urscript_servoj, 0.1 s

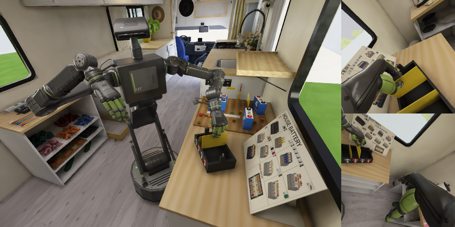R joints 87 63 -47 129 -91 95 -139, 381 -212 382, 0 -1 -100, 92 39 0, 96, tips 15 -12 123, 21 106 124, 4 106 125, -13 107 122, -28 104 102. L joints 52 61 -59 115 48 -54 35, 509 224 152, 14 -5 -99, -93 35 -15, 0, tips 16 -40 124, 24 -52 125, 7 -51 125, -10 -43 56, -22 -42 51. Torso joints 455. Base. Camera 977 -226 726, -76 33 -56, 44 90 -7
servoj([1.5212, 1.0982, -0.8261, 2.2465, -1.5892, 1.6552, -2.4310]) # right
rq_move(0) # right
set_thumb([0.015, -0.012, 0.123]) # right
set_index([0.021, 0.106, 0.124]) # right
set_middle([0.004, 0.106, 0.125]) # right
set_ring([-0.013, 0.107, 0.122]) # right
set_little([-0.028, 0.104, 0.102]) # right
servoj([0.9029, 1.0703, -1.0363, 2.0018, 0.8428, -0.9374, 0.6082]) # left
rq_move(255) # left
set_thumb([0.016, -0.040, 0.124]) # left
set_index([0.024, -0.052, 0.125]) # left
set_middle([0.007, -0.051, 0.125]) # left
set_ring([-0.010, -0.043, 0.056]) # left
set_little([-0.022, -0.042, 0.051]) # left
set_torso([0.455])
set_base([0.000, 0.000, 0.0000])

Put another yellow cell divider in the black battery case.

servoj([0.8887, 1.0680, -1.0397, 1.9964, 0.8274, -0.9241, 0.6117]) # left
set_thumb([0.019, -0.060, 0.116]) # left
set_index([0.022, -0.043, 0.122]) # left
set_middle([0.005, -0.041, 0.119]) # left
set_ring([-0.011, -0.043, 0.056]) # left
set_little([-0.021, -0.041, 0.051]) # left
set_base([0.000, 0.000, 0.0002])
